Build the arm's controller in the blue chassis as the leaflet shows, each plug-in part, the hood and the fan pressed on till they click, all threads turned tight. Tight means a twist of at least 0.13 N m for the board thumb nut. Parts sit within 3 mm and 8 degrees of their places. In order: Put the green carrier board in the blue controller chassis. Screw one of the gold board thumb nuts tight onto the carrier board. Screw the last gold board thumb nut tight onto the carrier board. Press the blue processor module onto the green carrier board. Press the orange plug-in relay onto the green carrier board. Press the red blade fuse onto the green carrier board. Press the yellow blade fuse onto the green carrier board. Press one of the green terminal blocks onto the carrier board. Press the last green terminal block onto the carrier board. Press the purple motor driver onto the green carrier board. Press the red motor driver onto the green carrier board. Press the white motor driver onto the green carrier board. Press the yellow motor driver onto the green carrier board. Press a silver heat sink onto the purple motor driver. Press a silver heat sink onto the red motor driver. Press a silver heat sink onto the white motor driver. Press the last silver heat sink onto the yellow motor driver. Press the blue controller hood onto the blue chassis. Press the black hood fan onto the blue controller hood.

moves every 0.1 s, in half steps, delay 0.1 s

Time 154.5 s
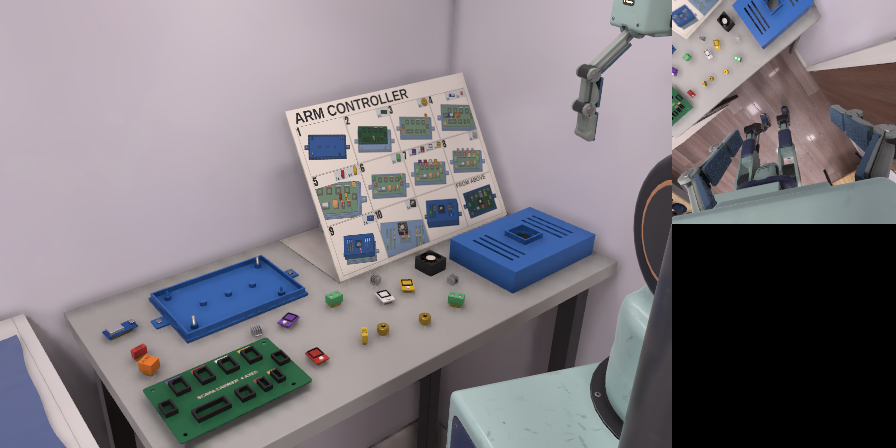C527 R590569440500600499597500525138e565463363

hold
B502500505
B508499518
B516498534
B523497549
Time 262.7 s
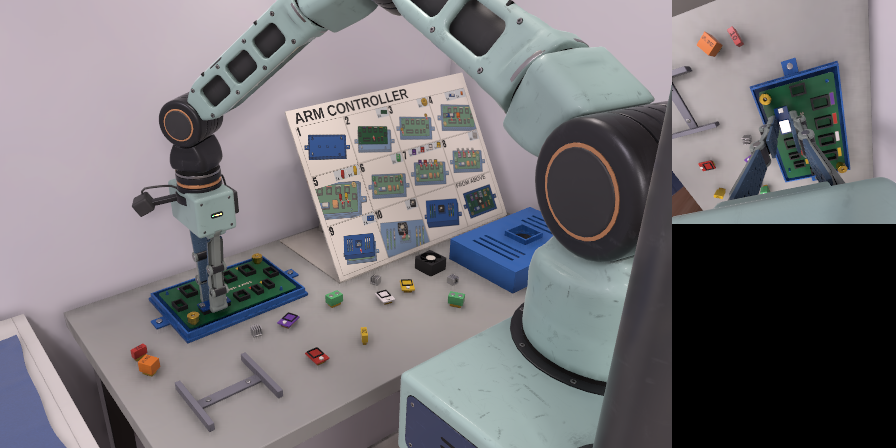C527 R452642467501600498442502581021e515519439

hold
R500496500502500501510
hold
hold
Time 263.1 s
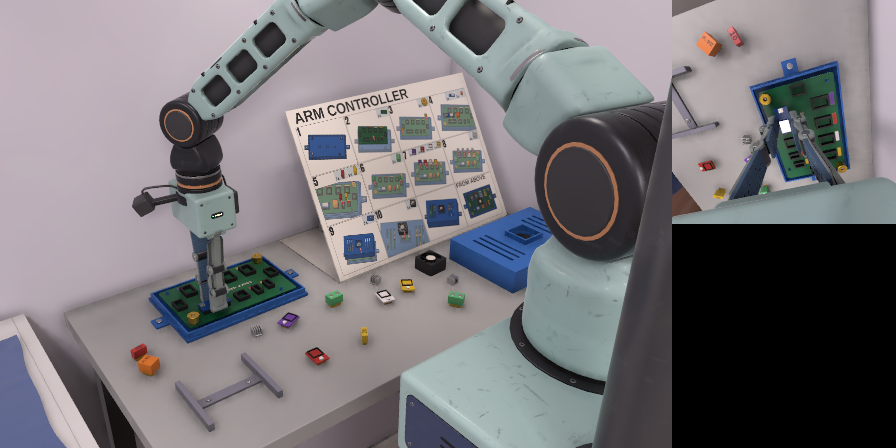C527 R452641467501600499442501581029e515518438

hold
hold
hold
R498478495500498500500
R493460486500494500500
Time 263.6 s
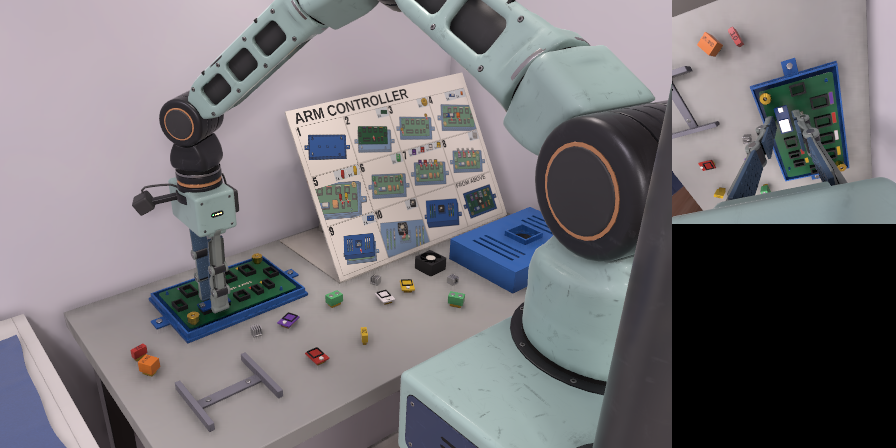C527 R452641467501600499442501581031e516517438

R478462457500480500497
R463478423501466498500
R451490405501456498500
R447498399500454500500
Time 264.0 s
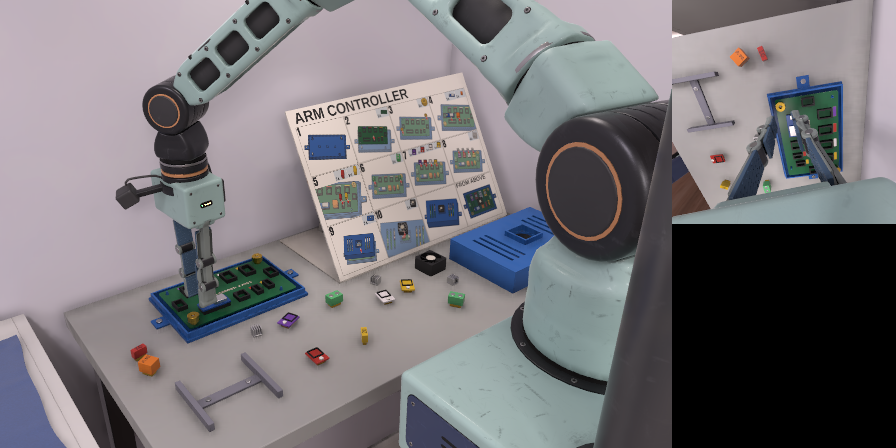C527 R446634455501600500428501569028e512511433

R451502405499458502500
R457502416499462502500
R471510443500472500500
R482518463500484500500
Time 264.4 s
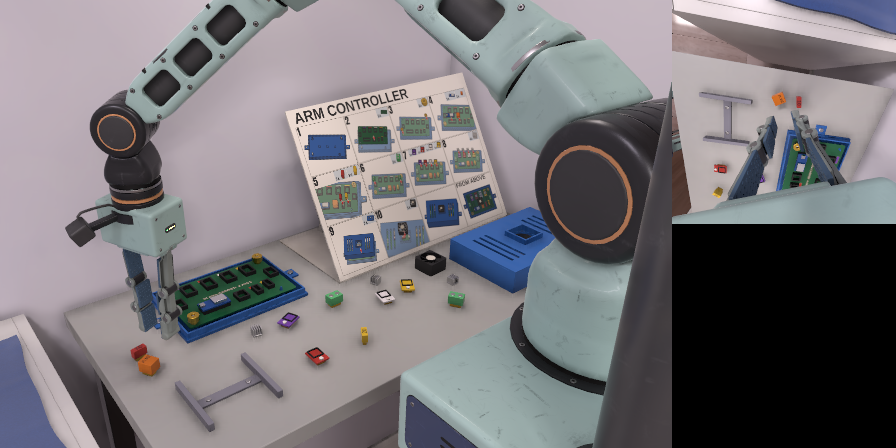C527 R436634435500600500410500544028e505511428

R491518485e494514504
R497512497499498502500
hold
R502502501
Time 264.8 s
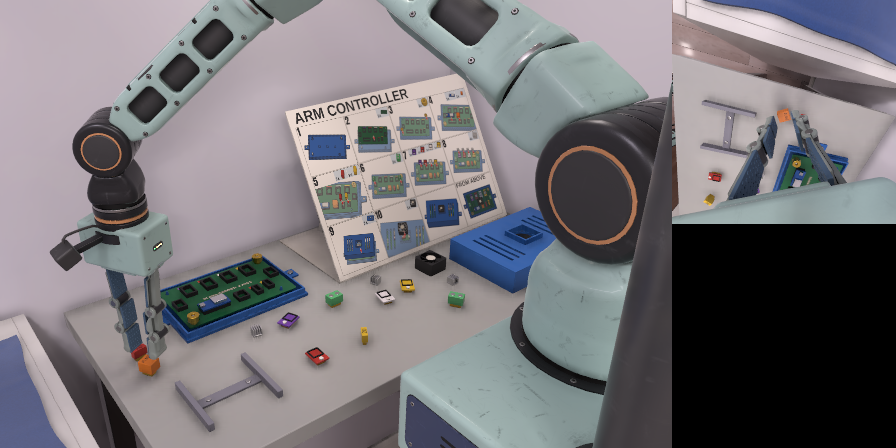C527 R435637433500600500408500539028e504513428

hold
hold
hold
R500516500
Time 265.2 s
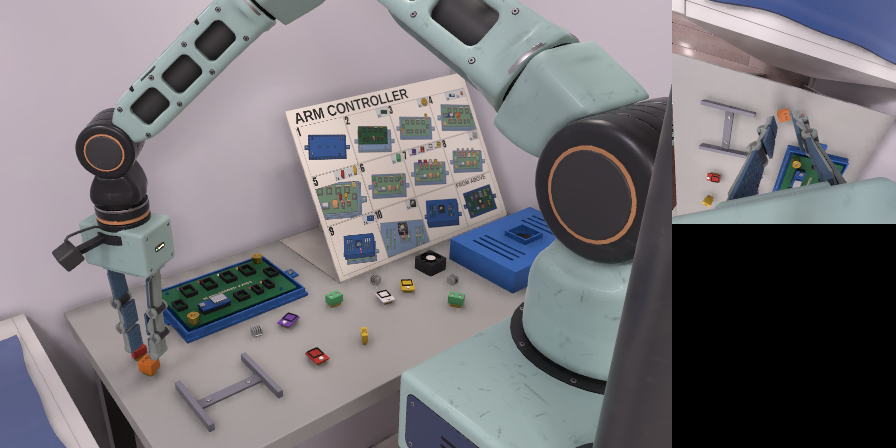C527 R435637432500600500408499539028e504513429

R500530500
R500534500500502500500
R500524500
R500512500500500500500
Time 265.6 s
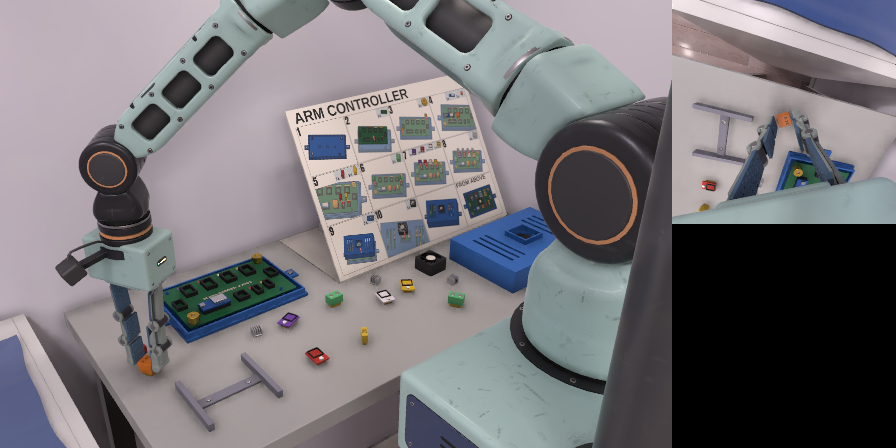C527 R435643432500600500408500540028e502516429

R500504500
hold
R500500500500500500472
R500500500
hold
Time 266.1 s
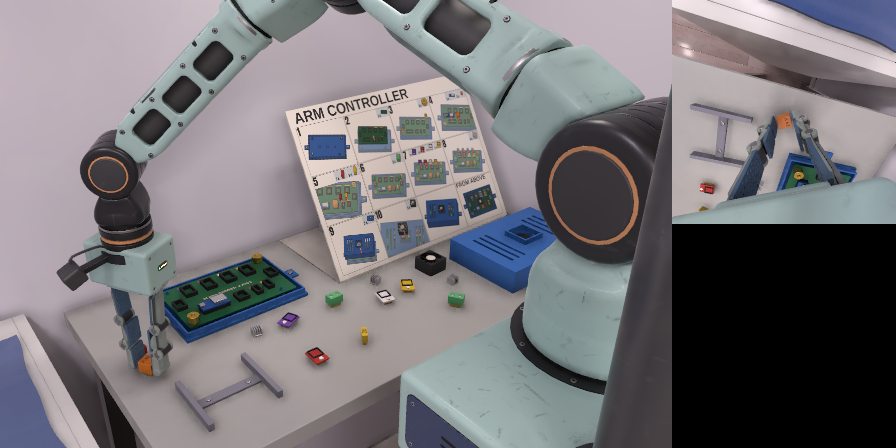C527 R435644433500600500408500540025e502517429

hold
hold
hold
hold
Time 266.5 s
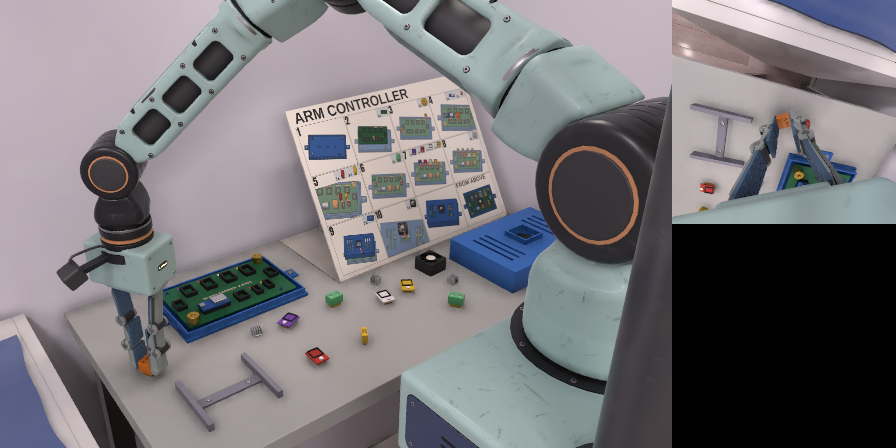C527 R435644432500600500408500540021e502517429

hold
R500478500
R502456501500504500500
R507444510500522500500
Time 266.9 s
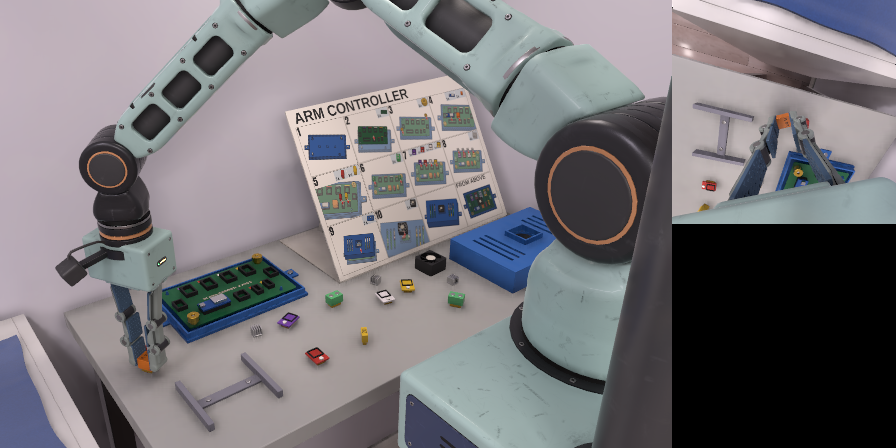C527 R435639433499600500409499541021e504513428

R512448517500544500500
R517468525498566499500
R519490531498578499500
R518500533500582500500
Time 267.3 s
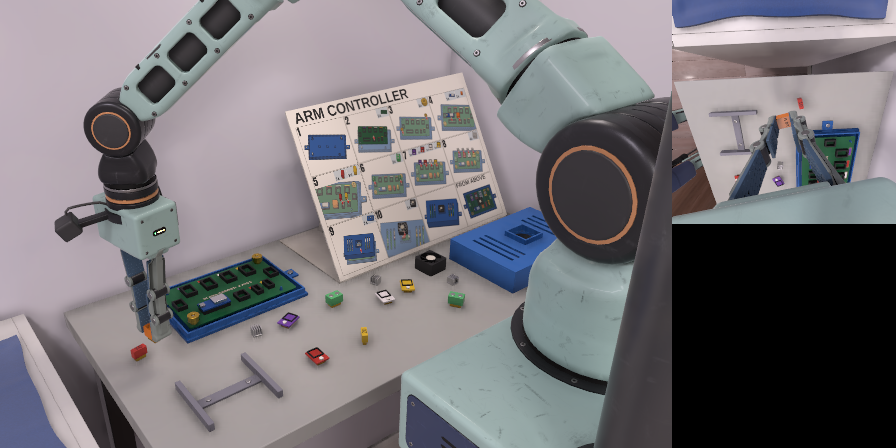C527 R438632438500600500436500577021e506507426

R521500532502580501500
R523498532502582501500
R521498532500582500500
R521500532500582500500e503494499
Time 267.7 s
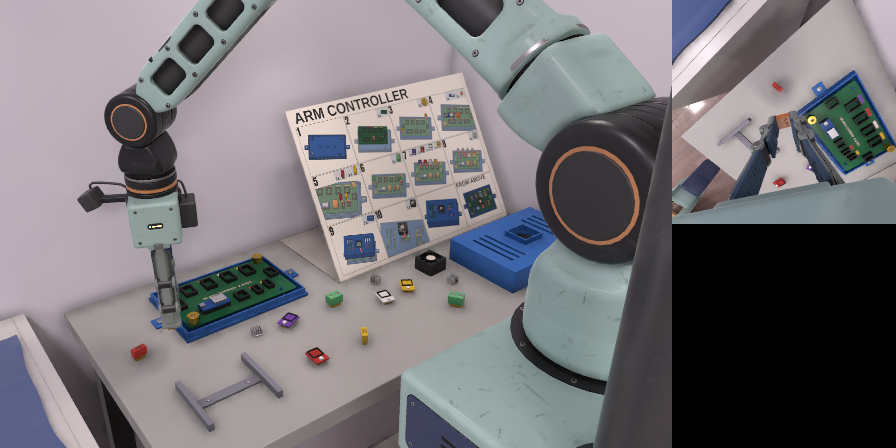C527 R443632445500600501494499600021e506504424

R520500533500582500500e503494499
R522500534499582502500
R521500532499582502500
R521500532500582500500
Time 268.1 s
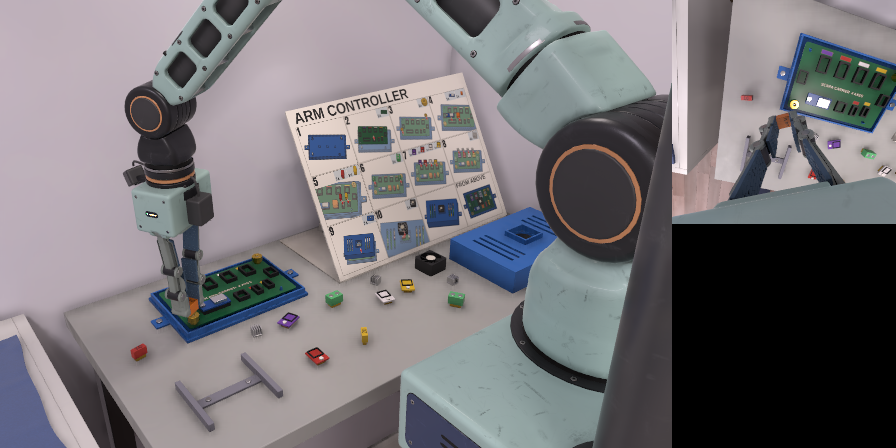C527 R447632452500600500553500585021e506503424

R521500532501584498500
R521500532500582500500
R523500532502582501500
R523500532502582501500
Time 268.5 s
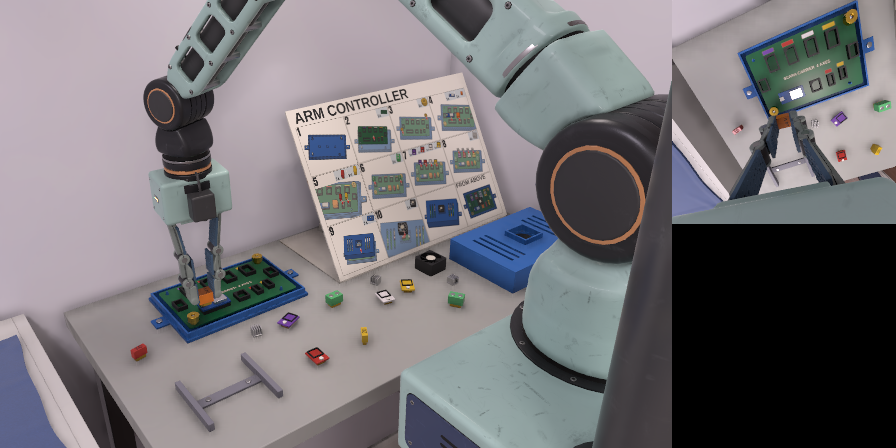C527 R452632459501600500593499537021e505502422

R520498533500584500500
R520498533500582500500
R521500532500582500500
R522502530500582500500
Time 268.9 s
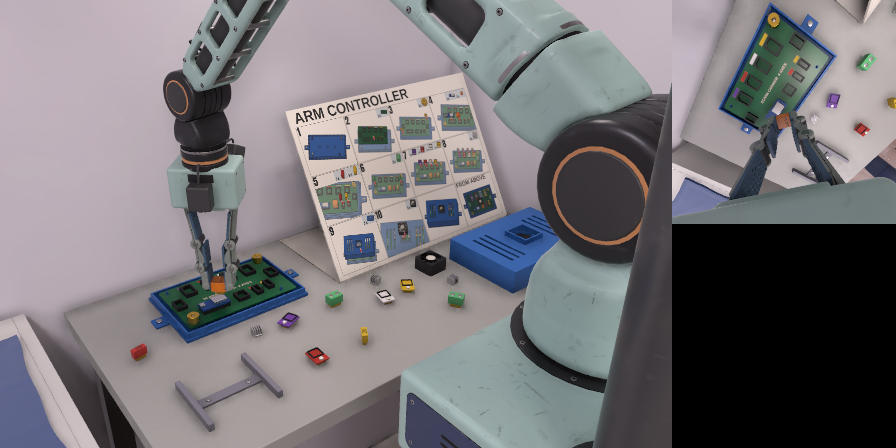C527 R456632466501600500597499475021e503503421

R523500532500582500500
R520500529499574502500
R515502525502564501500
R511514518502546501500
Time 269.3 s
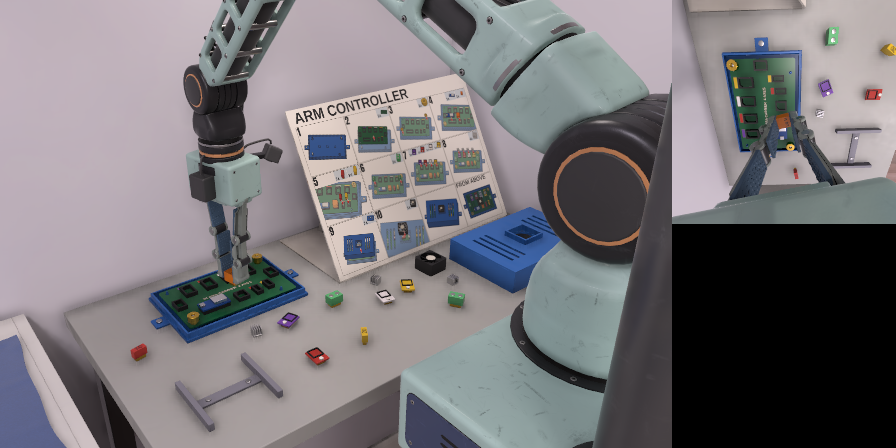C527 R461632473500600499568499426021e501504421

R506524511500526500500
R504522506e501516512
R502512501500502500500
R500504500
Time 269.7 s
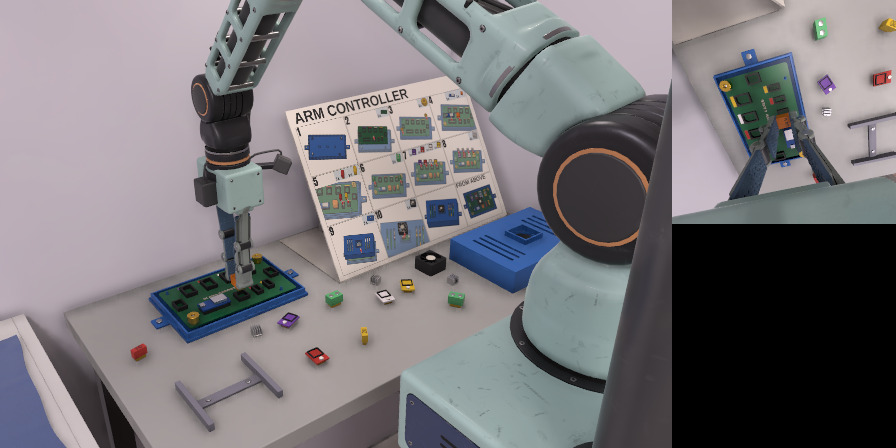C527 R462636474501600499559499419021e501507422

hold
R500502500500500500500
hold
hold
hold
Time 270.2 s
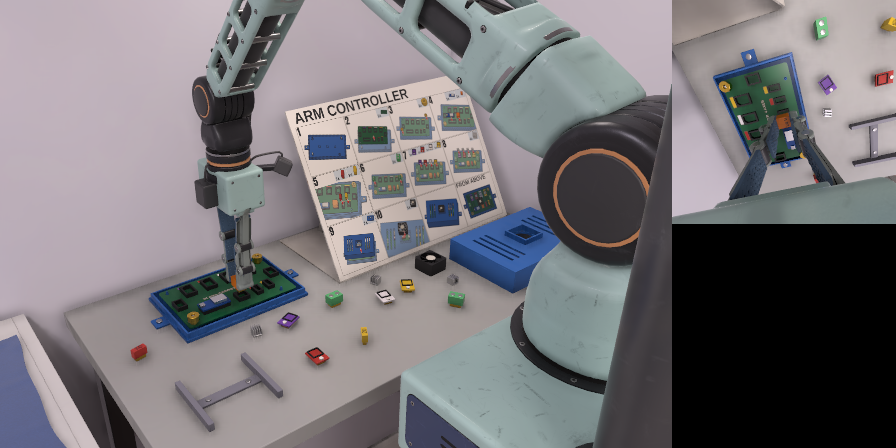C527 R461637474500600499558499419021e501508422

hold
R501506498
R503510499
R502510501
R500510500
R500512500
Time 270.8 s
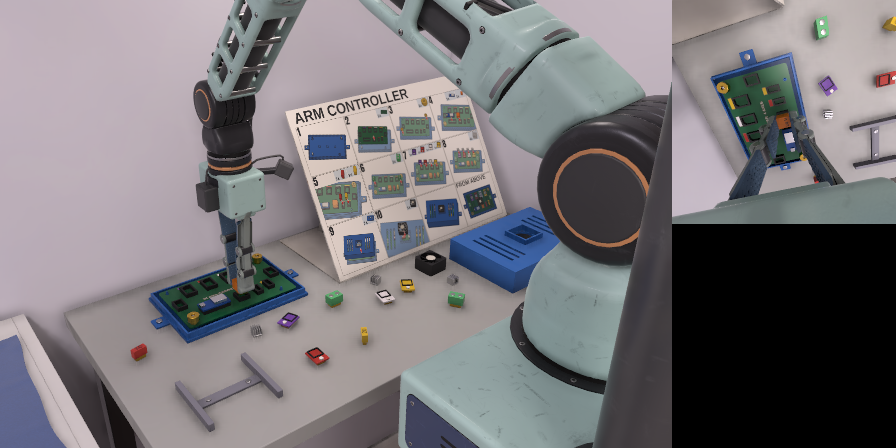C527 R462638474500600499559499419021e501509423

R500512500
R500512500
hold
hold
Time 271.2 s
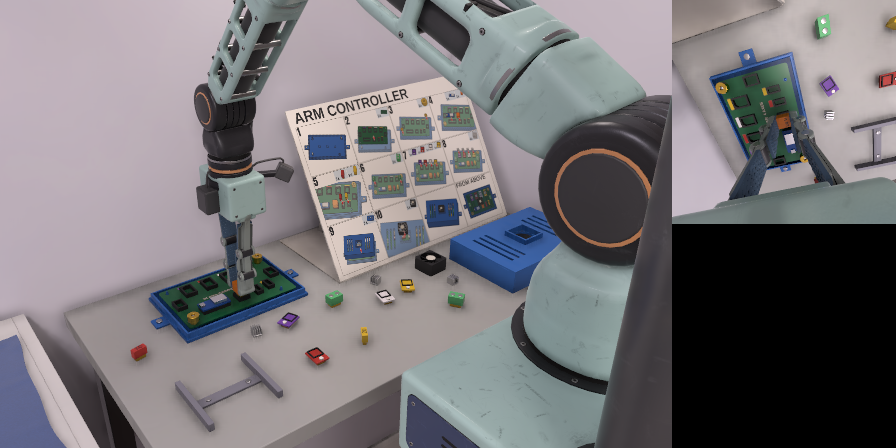C527 R462639474500600499559499419021e500509423

hold
R500516500
R500524500
R500530500
R500528500
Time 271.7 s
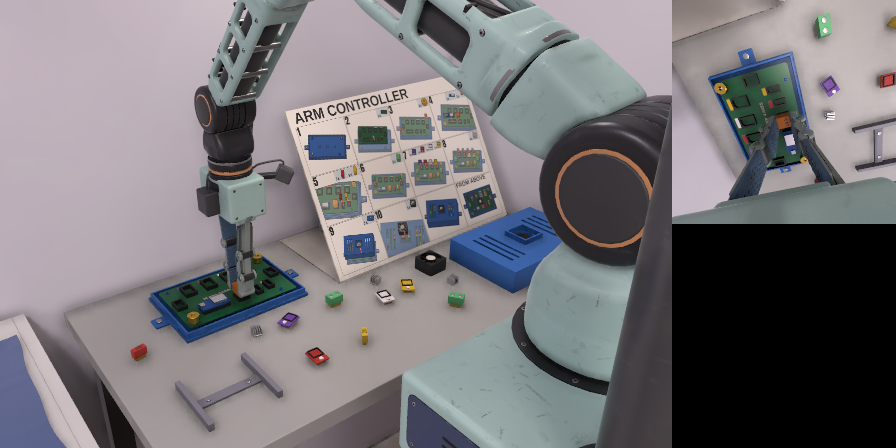C527 R462640474500600499559499419021e500510424

R500530500
hold
hold
R500516500
R500506500
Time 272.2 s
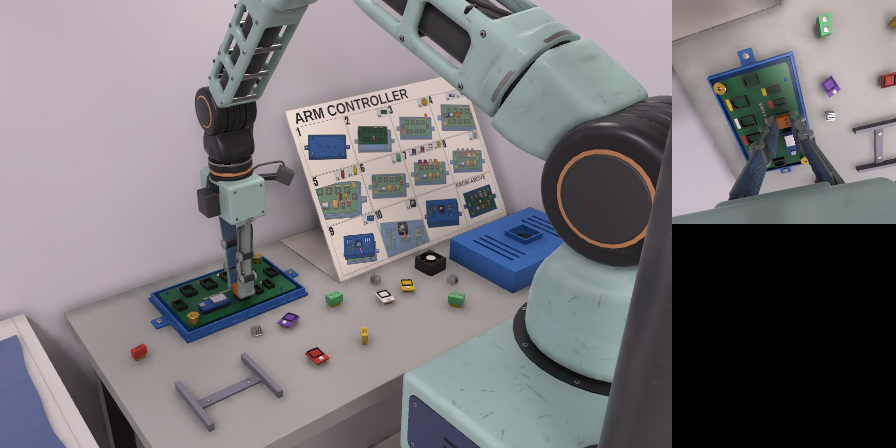C527 R462640474500600499559499419021e500510424

R500500500
R500496500501500498500
hold
hold
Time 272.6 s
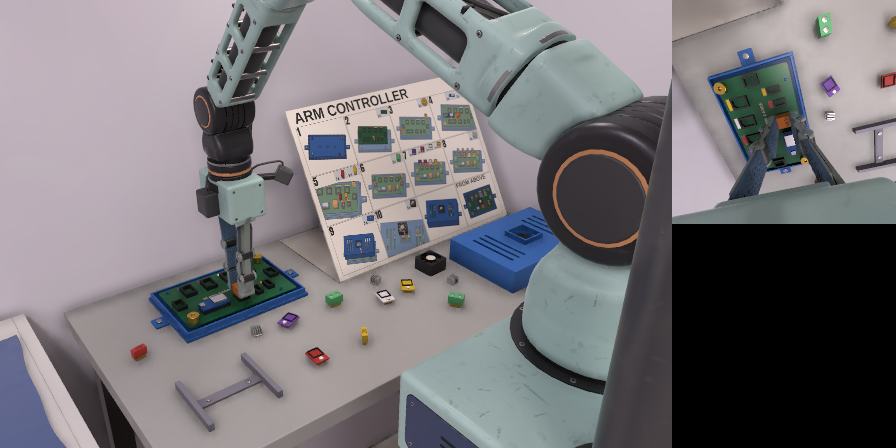C527 R462640474501600499558499419021e500510423

R500496500500500500510
hold
hold
hold
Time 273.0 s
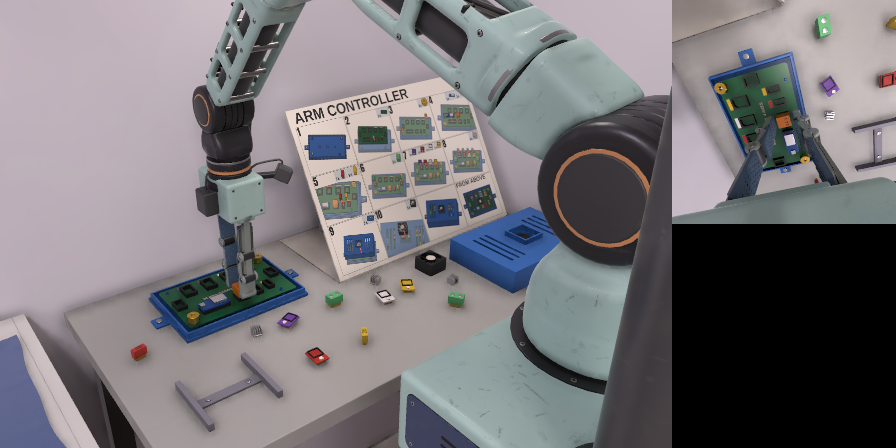C527 R462640474501600499558499419031e500510423

hold
hold
R499480497500498500500
R494462493500490500503
R478462477500466500500
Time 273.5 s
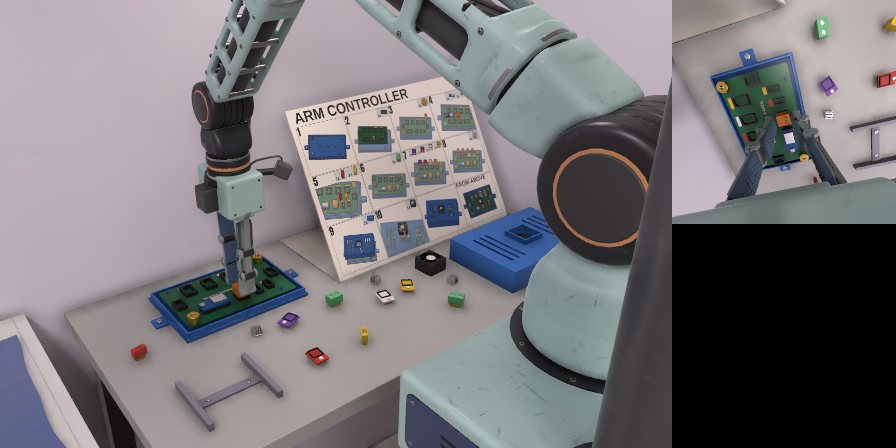C527 R461635474501600499561499421031e501507422

R461480460500442500500
R452494451500428500500
R449498448500422500500
R449500448500420500500
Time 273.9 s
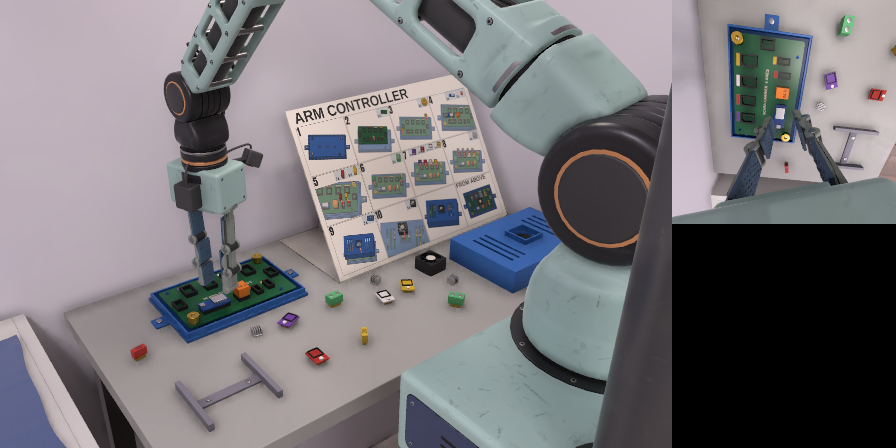C527 R452633464501600500592499460034e500504418

R449500448500420500500
R448500450500422500500
R448500450500422500500
R448500450500422500500
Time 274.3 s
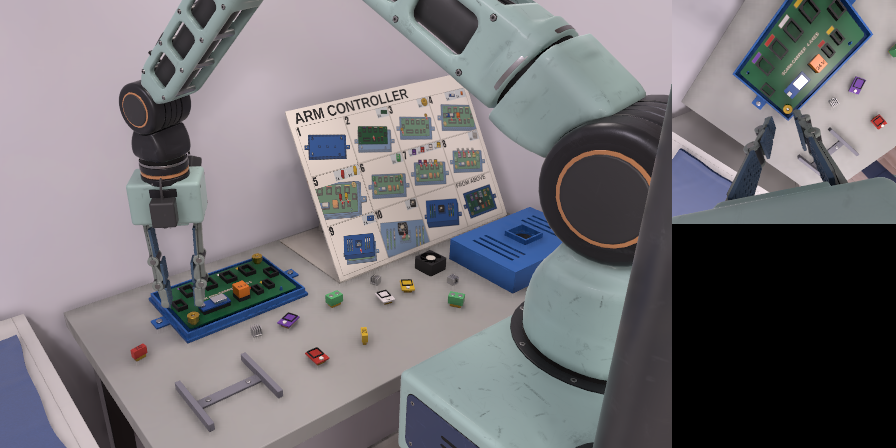C527 R441633452501600500598499520034e497505416

R451502449500424500500
R455502453500432500500e492512503
R463506461500442500500e494514504
R475516478499460502500e490518502
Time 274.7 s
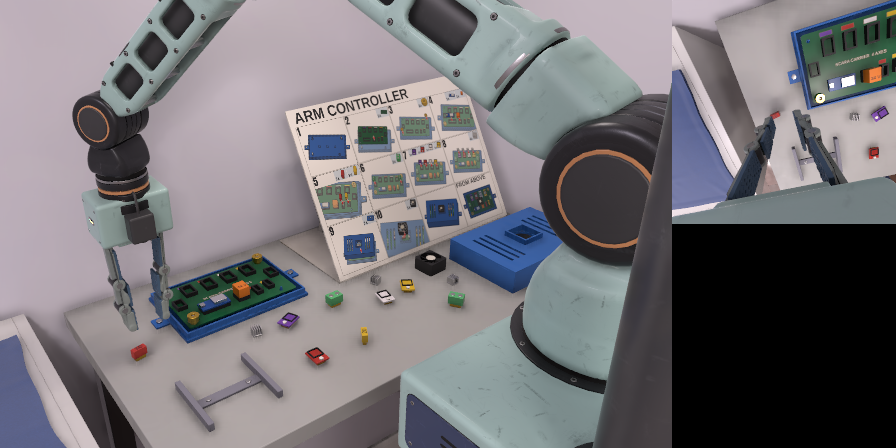C527 R431633442500600501575499566034e494508416

R485528484497478501500e489522504
R494524493500492500500e493516506
R498514499e497508503
R500506500e499504502
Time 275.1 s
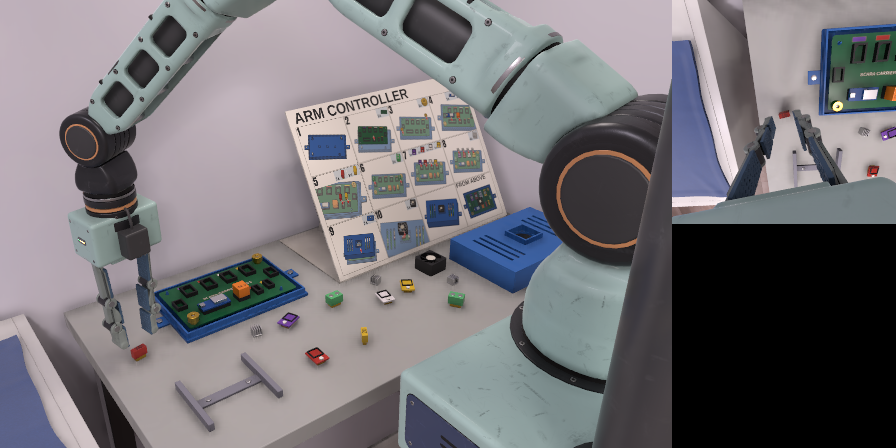C527 R429638440500600500567499574034e493511416

Re500502500
hold
R500500500
hold
hold
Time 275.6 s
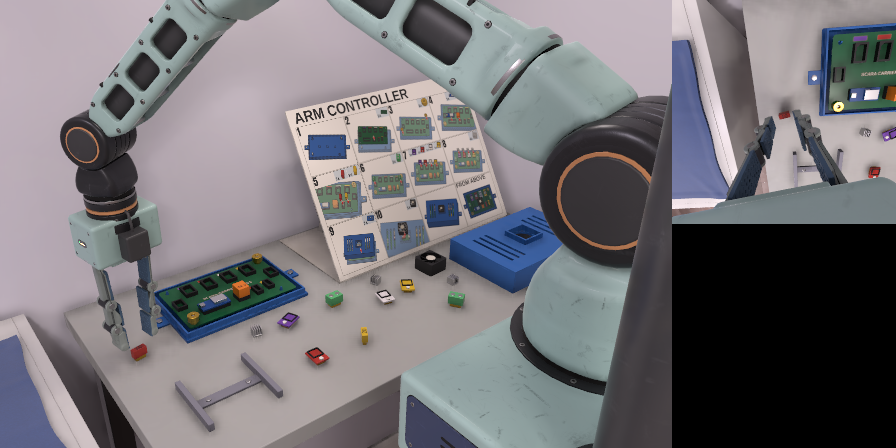C527 R429638440500600500568500574034e493512416

R501516503
R501530503
R501532503
R500522500
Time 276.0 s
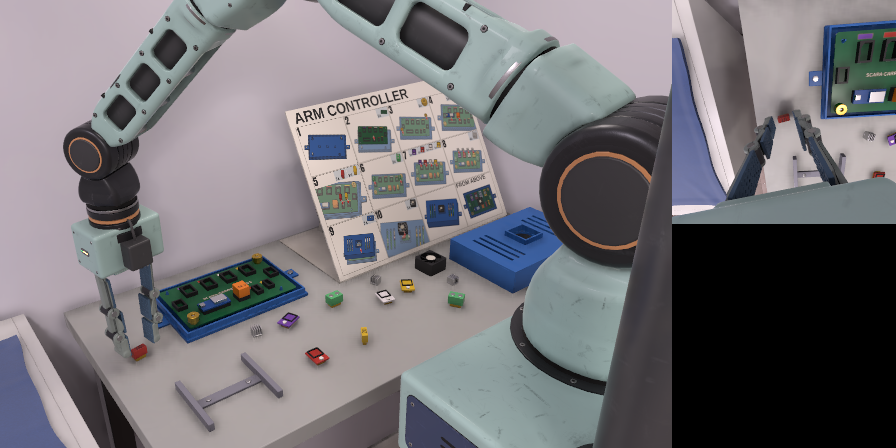C527 R429643441500600500568500574034e491515417

R500510500
R500504500
hold
R501500498500500500466
hold
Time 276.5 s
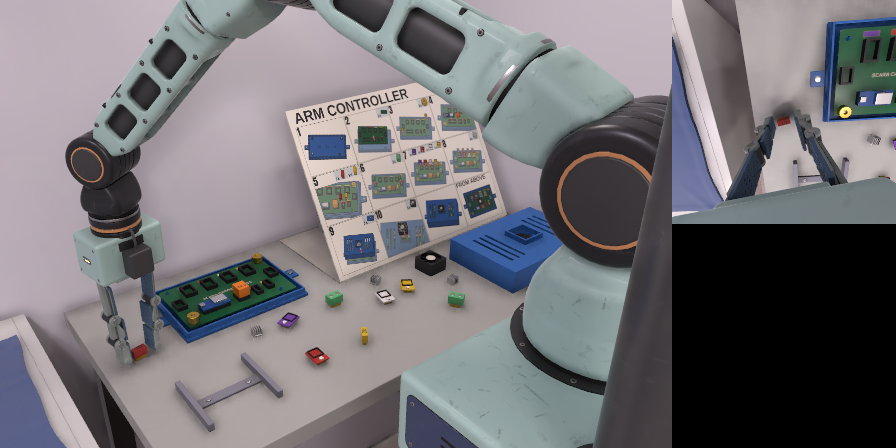C527 R429644441500600500568500574034e491516417

R500500500
hold
hold
hold
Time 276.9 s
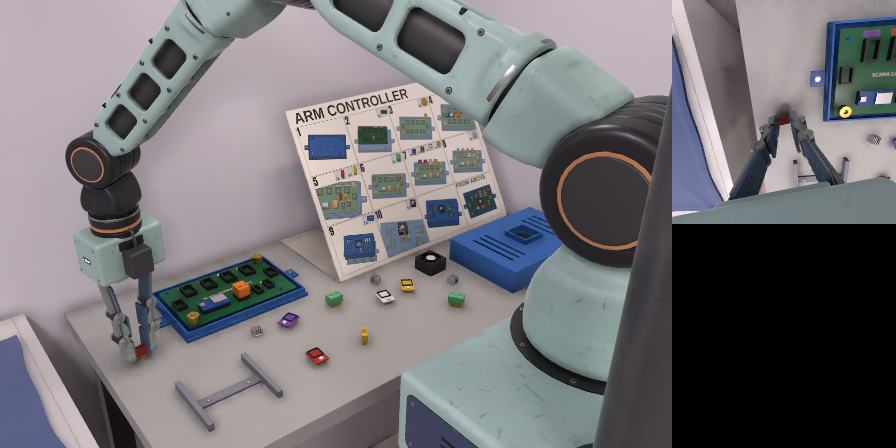C527 R429644441500600500568500574020e491516417

hold
hold
R500478500
R504454502500498500500
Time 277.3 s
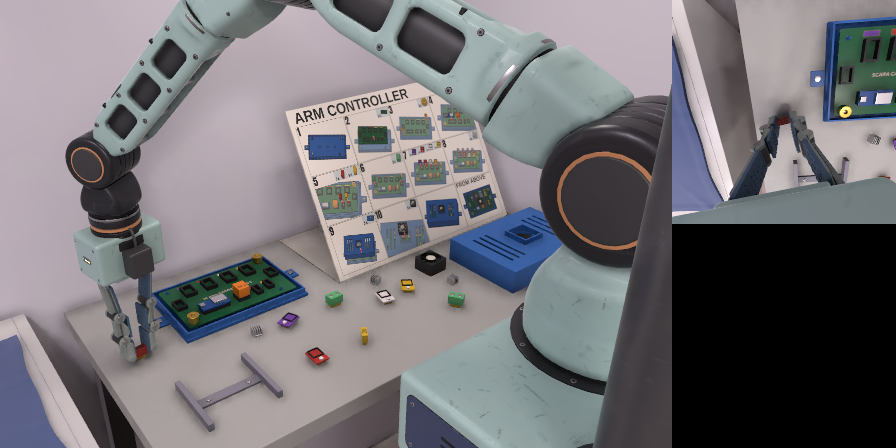C527 R429643441500600500568500574020e491515417

R516434514500486500500
R532434530498468499500
R556460554498444499500
R576488574498426499500
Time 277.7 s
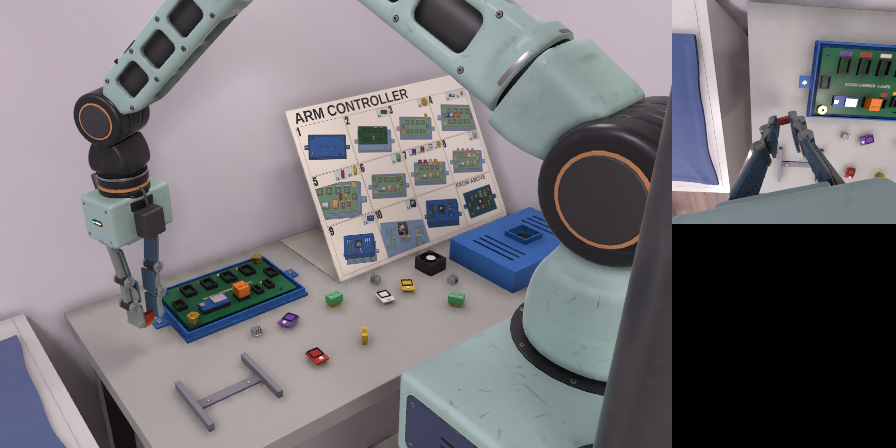C527 R436630447500600501548500588020e500506421

R586502581498416499500
R584502580499414497500
R583500578499416497500
R580500579501418498500
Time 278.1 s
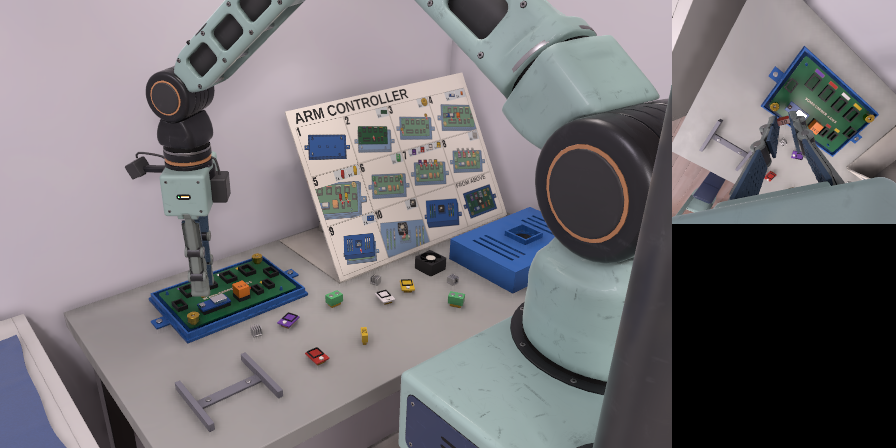C527 R454630465500600499487501599020e516507433

R575504572500426500500
R561510559500438500500
R540522538501460498500
R518534517501480498500
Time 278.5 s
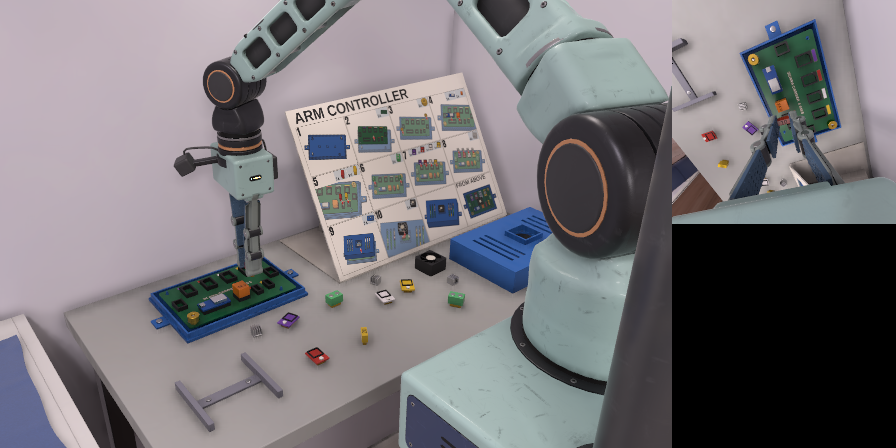C527 R467633478500600499444501583020e527511440

R505528504
R500514500
R500504500
hold
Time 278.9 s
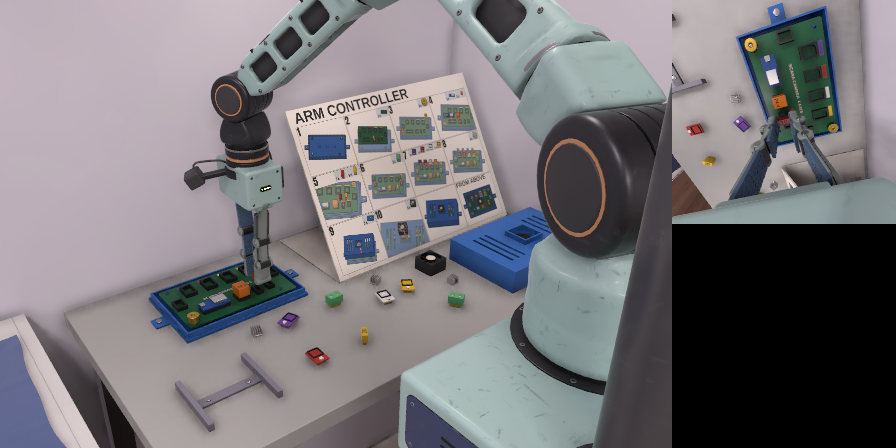C527 R468637478501600499442501581020e527514441

R500502500
hold
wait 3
R498502499499498502500
R497506501497498505500
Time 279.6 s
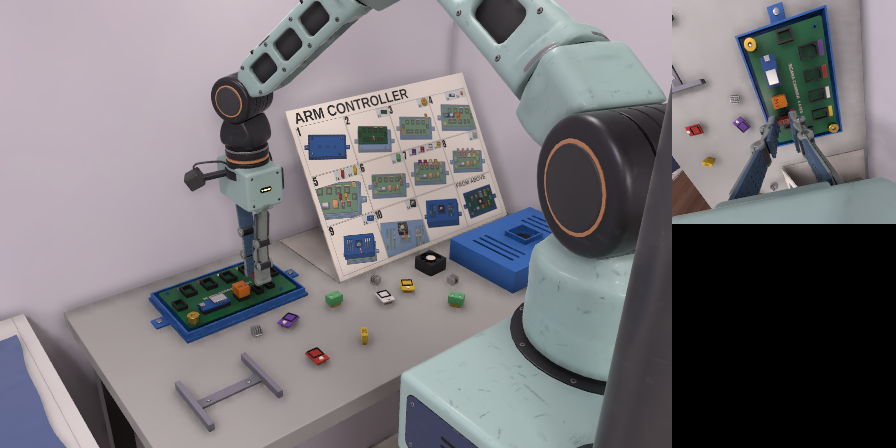C527 R468637478501600499442501581020e527514442

R497508501
R498508499
R499510497
R500512500
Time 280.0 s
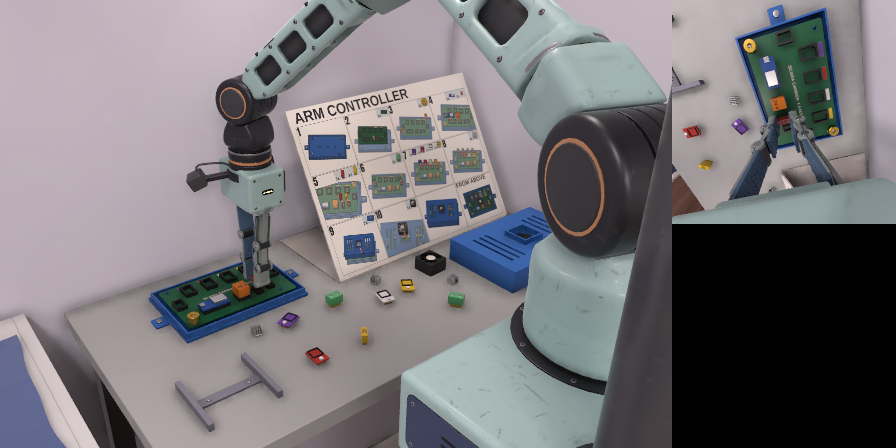C527 R467638478498600498442501581020e527515442

R500510500
hold
hold
R500516500
R500524500
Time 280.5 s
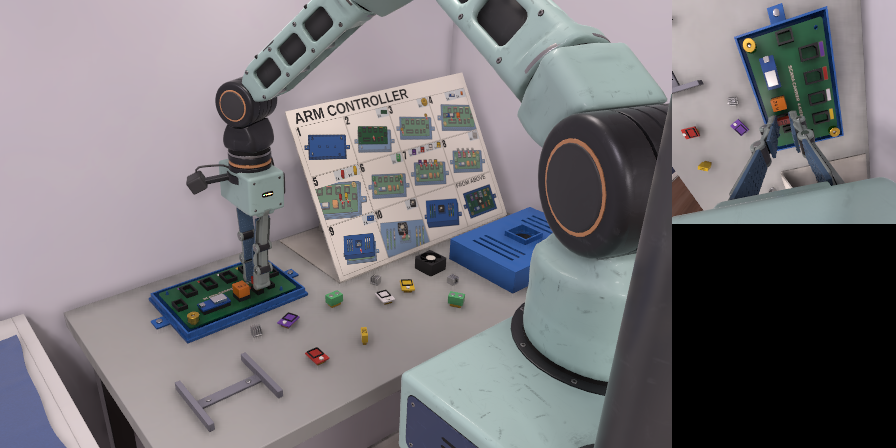C527 R467639478498600498441501581020e527516443

R500528500
R500528500
hold
R500528500
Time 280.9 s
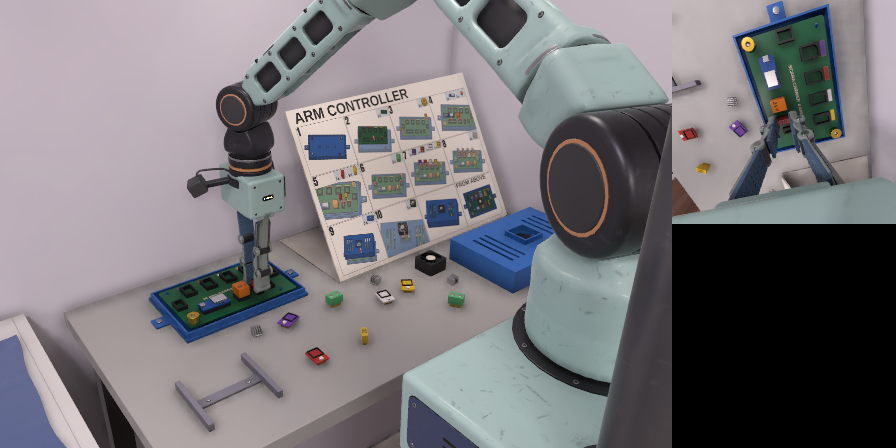C527 R467640478498600498441500581020e527517443

hold
hold
R500516500
R500506500e507502503
R500500500
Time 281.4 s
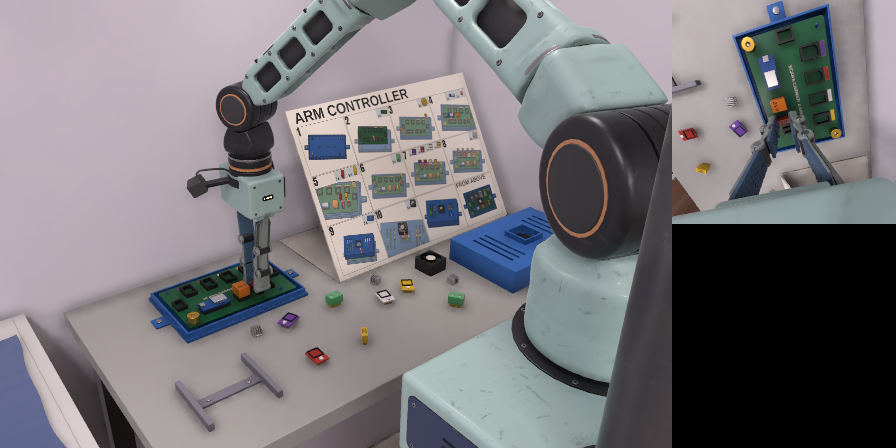C527 R467640478499600498441501581020e527516443

R500498500
R500496500
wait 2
R500496500500500500510
hold
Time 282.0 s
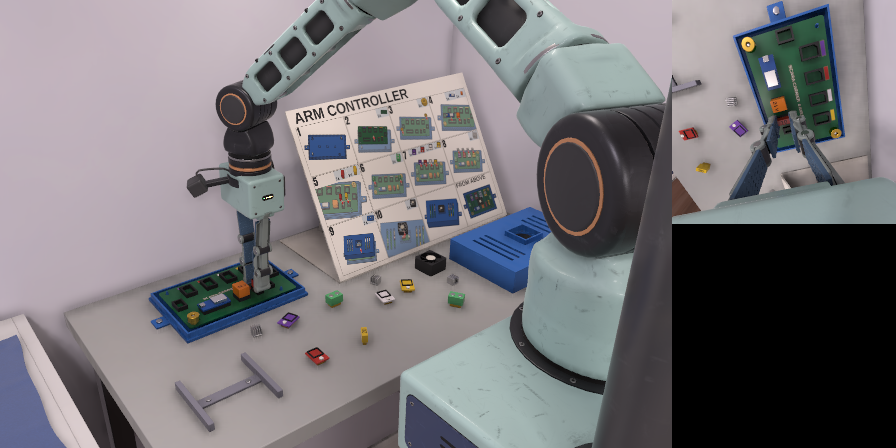C527 R467640478498600498441501581020e528516443

hold
hold
hold
hold
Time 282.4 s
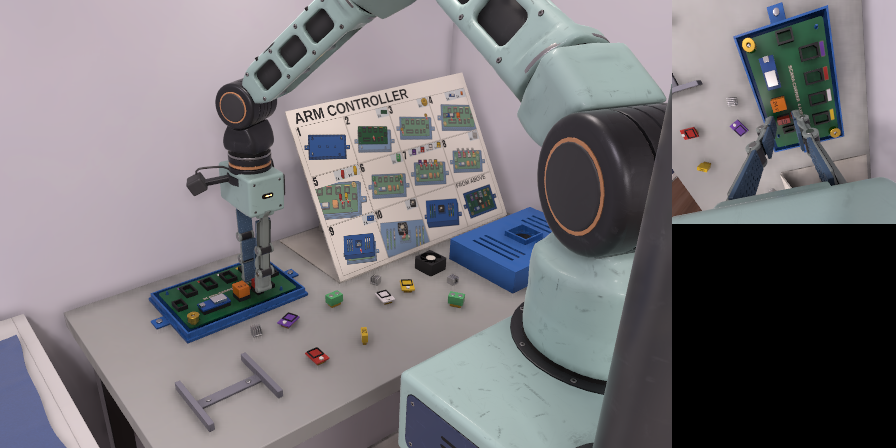C527 R467640478498600498441501581030e528516443

R503478497500502500500
R513458491500506500504
R543462469500516500500
R573480447501528498500
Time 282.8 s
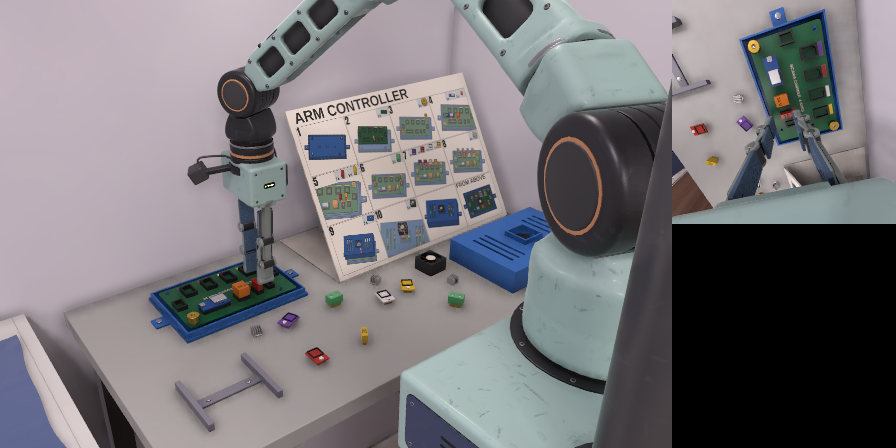C527 R471633475498600498446500584034e531508440

R589492435501534498500
R595496431500536500500
R599500429498538499500
R596502430499538497500
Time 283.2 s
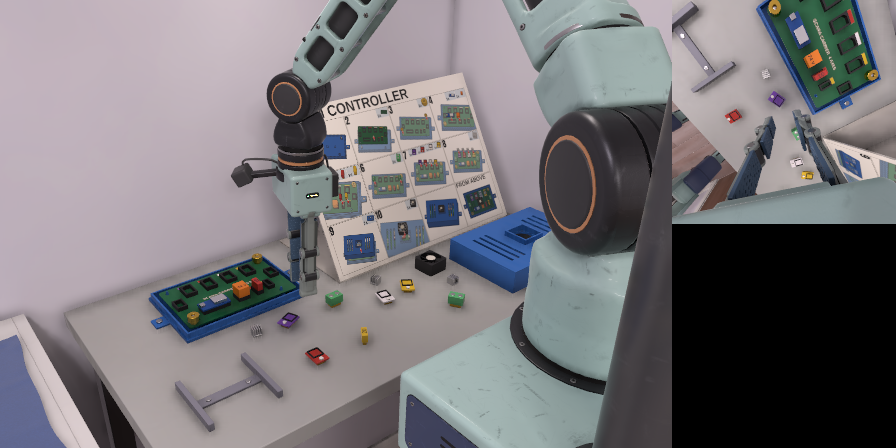C527 R492632461498600500471499596034e539493432

R590504433499534497500
R576506445499528497500
R553518465499520497500
R526530481498510499500
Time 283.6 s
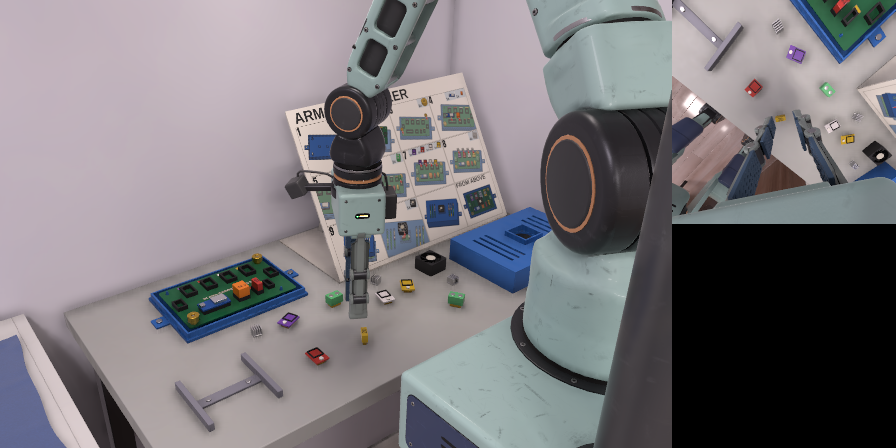C527 R509634449499600501493499600034e541485425

R508528493498504499500
R503516499
R500506500
hold
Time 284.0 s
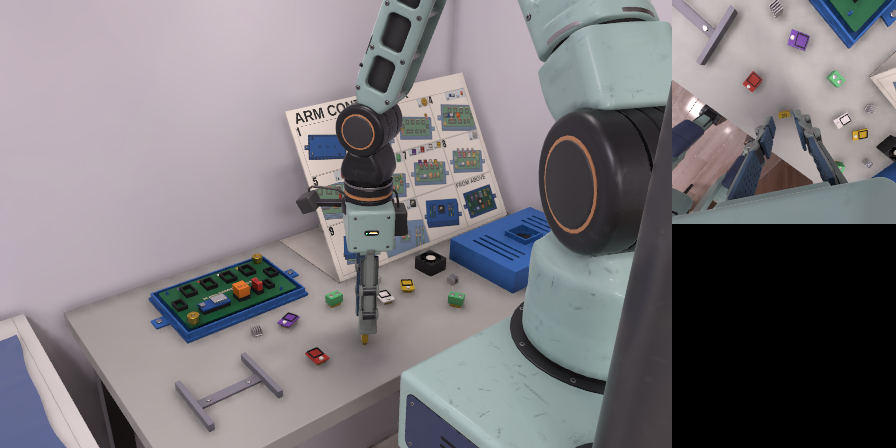C527 R510638448500600500495500600034e539487427

hold
hold
R497514503
R494528504
R495528502
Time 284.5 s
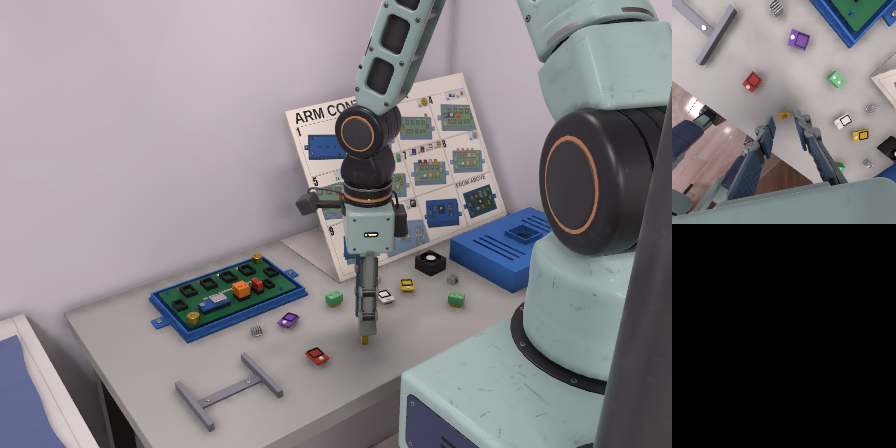C527 R509640448500600500495500600034e537490428

R500522500
hold
R500504500
hold
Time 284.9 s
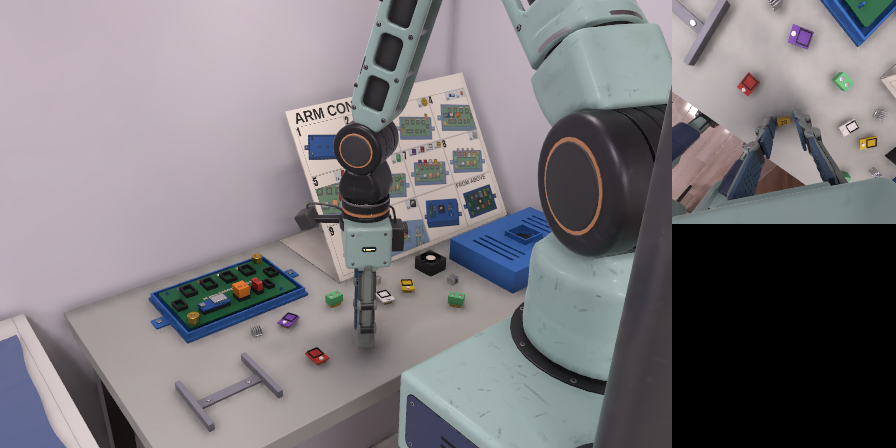C527 R509644448500600500494500600034e535492430

R500500500500500500466
hold
hold
hold
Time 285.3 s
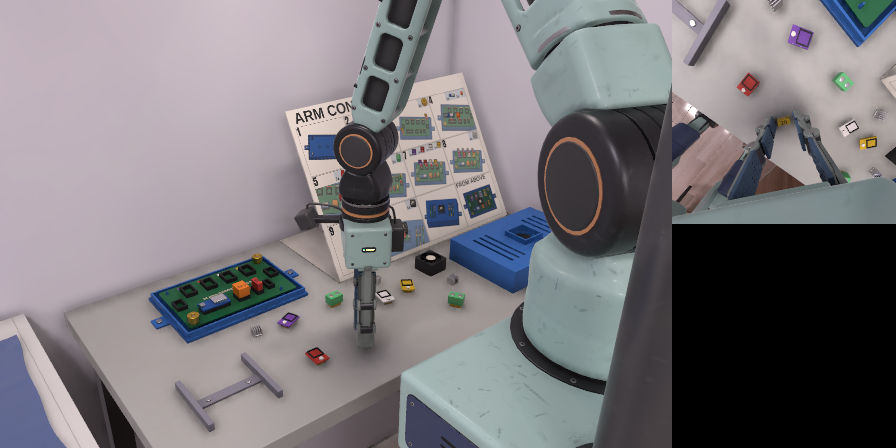C527 R509644448500600500494500600022e535492430

hold
hold
hold
hold
